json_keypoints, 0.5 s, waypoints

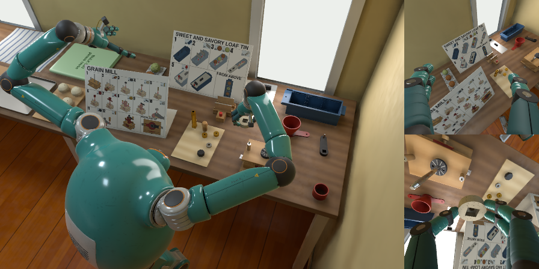R 526 -106 259, 15 23 -96, -73 68 5, 43, tips 0 -30 145, 12 29 146, -12 30 146. L 341 366 512, 79 -7 -61, -22 -96 -18, 126, tips 0 75 145, 12 -74 147, -12 -74 147. Base. Camera -245 -669 1338, 43 46 -77, 69 -72 -4
{"right": {"points": [507.7, -134.3, 374.6, 548.9, -127.5, 257.8, 502.9, -84.8, 261.0], "thumb": [0.0, -30.4, 145.3], "index": [11.5, 28.9, 146.5], "middle": [-11.5, 30.2, 146.5]}, "left": {"points": [246.7, 373.8, 585.3, 324.8, 295.6, 498.6, 357.5, 435.6, 525.0], "thumb": [0.0, 75.1, 145.4], "index": [11.5, -74.1, 146.5], "middle": [-11.5, -74.1, 146.5]}, "base": [0.0, 0.0, 0.000]}

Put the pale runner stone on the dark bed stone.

{"right": {"points": [547.9, -227.0, 388.3, 585.0, -218.5, 272.0, 552.8, -182.7, 274.3], "thumb": [0.0, -20.3, 142.8], "index": [11.5, 21.0, 144.3], "middle": [-11.5, 22.3, 144.8]}, "left": {"points": [246.4, 373.8, 585.5, 324.6, 295.5, 499.0, 357.3, 435.4, 525.2]}}
